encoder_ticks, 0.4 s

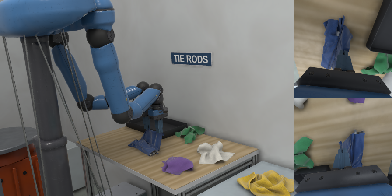R joints -22 8 95 0 -103 -67, 458 -67 969, 0 0 -100, -100 2 0, 2. L joints -24 10 93 0 -102 -67, 462 47 968, 0 0 -100, 100 -2 0, 2. Torso joints 845. Base. Camera -632 -1452 1544, 58 78 -22, 79 -61 -9
1803,2143,3129,2045,871,1280,2,1777,2159,3106,2050,883,1282,2,845,0,0,2048

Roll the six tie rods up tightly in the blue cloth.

1809,2158,3094,2046,889,1274,5,1784,2177,3070,2050,900,1276,3,845,0,0,2048
